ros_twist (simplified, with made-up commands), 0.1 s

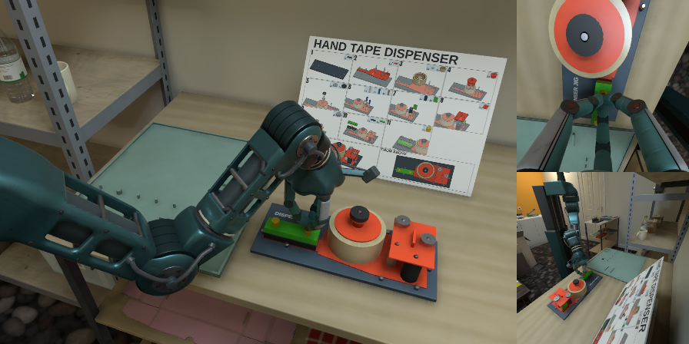R 261 -432 78, 0 -1 -100, -70 71 0, 0, tips 0 -7 153, 7 4 153, -6 4 153. Base. Camera -248 -299 614, 77 -6 -63, -9 -100 -1

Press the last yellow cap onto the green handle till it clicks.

twist: {linear: {x: 0.002, y: -0.003, z: 0.049}, angular: {x: 0.00, y: 0.00, z: 0.00}}
gripper: {position: 0.000}
thumb: {thumb_x: 0.000, thumb_y: -0.140, thumb_z: 0.030}
index: {index_x: 0.119, index_y: 0.069, index_z: 0.039}
middle: {middle_x: -0.129, middle_y: 0.079, middle_z: 0.039}
cmd_vel: {linear: {x: 0.000, y: 0.000}, angular: {z: 0.00}}
